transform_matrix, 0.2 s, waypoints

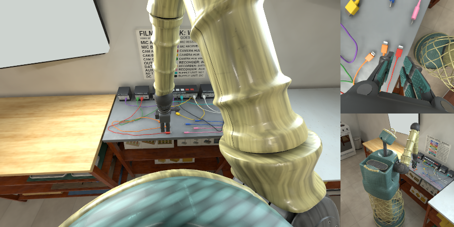R 546 -186 71, 1 0 -100, -94 33 -1, 28. Base. Head -24 49. Camera 122 -32 703, 60 -27 -75, -40 -91 0
matrix: -0.331 -0.944 0.006 0.546 -0.944 0.331 0.002 -0.186 -0.004 -0.005 -1.000 0.071; gripper: 0.028
base: 0.000 0.000 0.000
head: -0.415 0.851

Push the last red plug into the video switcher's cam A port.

matrix: -0.323 -0.946 0.007 0.546 -0.946 0.323 -0.002 -0.186 -0.001 -0.007 -1.000 0.031
head: -0.403 0.851
